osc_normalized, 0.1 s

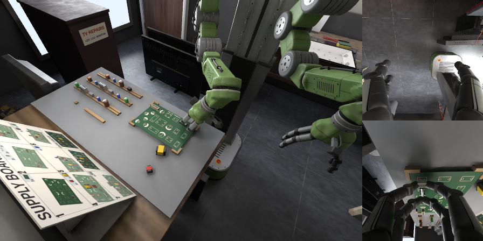R 451 -27 52, 0 -42 -91, 100 1 0, 12, tips 18 -14 146, 18 13 146, -18 5 145, -18 -5 145. L 370 380 117, 0 0 -100, 0 -100 0, 126, tips 18 74 147, 18 -74 147, -18 -74 147, -18 74 147. Base. Camera 844 175 579, -56 -33 -76, -57 82 5

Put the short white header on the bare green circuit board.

[0.000, 0.000, -0.006, 0.000, 0.000, 0.000, 1.00, 0.000, 0.000, 0.000, 0.000, 0.000, 0.000, 0.000, 0.000, 0.000, 0.000, 0.000, 0.000, 0.000, 0.000, 0.000, 0.000, 0.000, 0.000, -1.00, 0.000, 0.000, 0.000, 0.000, 0.000, 0.000, 0.000, 0.000, 0.000, 0.000, 0.000, 0.000, 0.000, 0.000, 0.000]
